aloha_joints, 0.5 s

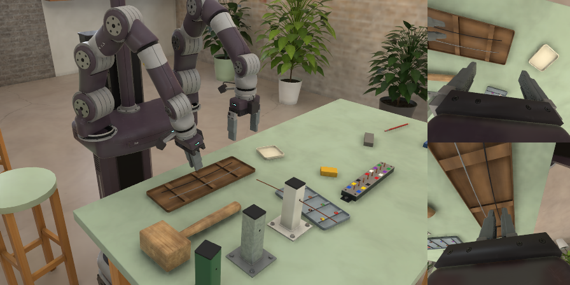R joints -23 11 26 112 33 27 -94, 359 -4 909, 0 28 -96, -100 4 1, 15. L joints -5 9 16 106 0 49 5, 410 161 993, 0 0 -100, 0 100 0, 94. Torso joints 658. Base. Camera 1143 -645 1491, -66 61 -45, 67 74 1
[-0.083, 0.154, 0.281, 1.848, -0.001, 0.858, 0.083, 1.00, -0.393, 0.197, 0.460, 1.961, 0.582, 0.477, -1.646, 0.16, 0.658, 0.000, 0.000, 0.000]

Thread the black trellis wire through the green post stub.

[-0.082, 0.154, 0.281, 1.848, -0.001, 0.858, 0.083, 1.00, -0.390, 0.212, 0.505, 1.941, 0.648, 0.446, -1.736, 0.16, 0.658, 0.000, 0.000, 0.000]
